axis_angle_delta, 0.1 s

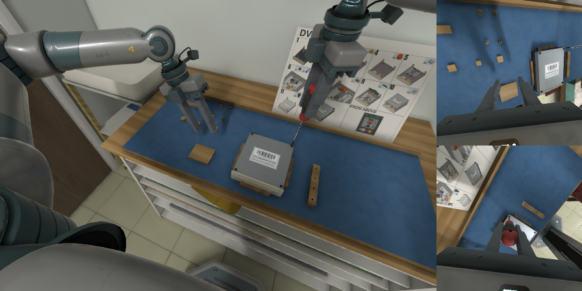R 562 -28 202, 1 -2 -100, -92 -40 0, 31. L 506 238 79, -1 -40 -92, -2 -92 40, 50. Camera 126 32 508, 59 25 -77, 39 -92 0

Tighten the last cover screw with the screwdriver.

right position: -0.2 -0.2 0.0; rotation: -0.01 0.01 1.00 39.0; gripper: 2.3
